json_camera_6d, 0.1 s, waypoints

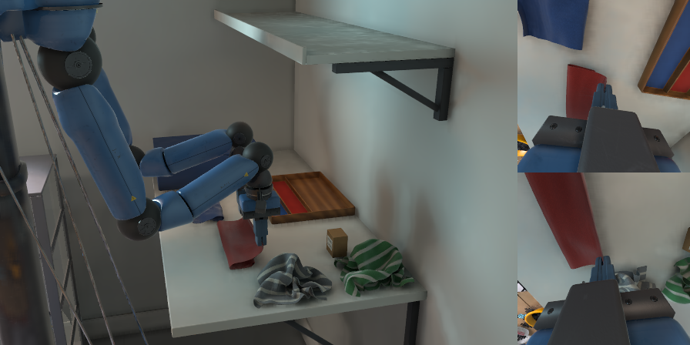R 6 172 1384, 4 93 36, 97 -11 20, 2. L -45 105 1570, 4 94 35, 97 -11 20, 2. Base. Camera 709, -1 -94 -35
{"right": {"position": [0.006, 0.172, 1.384], "rotation": [-0.227, -0.341, 0.912, 0.973, -0.113, 0.200], "gripper": 0.002}, "left": {"position": [-0.045, 0.105, 1.570], "rotation": [-0.229, -0.335, 0.914, 0.973, -0.113, 0.202], "gripper": 0.002}, "base": [0.000, 0.000, 0.000]}

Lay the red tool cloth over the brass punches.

{"right": {"position": [0.012, 0.174, 1.386], "rotation": [-0.225, -0.341, 0.913, 0.974, -0.099, 0.203], "gripper": 0.003}, "left": {"position": [-0.038, 0.106, 1.572], "rotation": [-0.227, -0.340, 0.913, 0.974, -0.095, 0.207], "gripper": 0.004}, "base": [-0.001, 0.000, -0.001]}
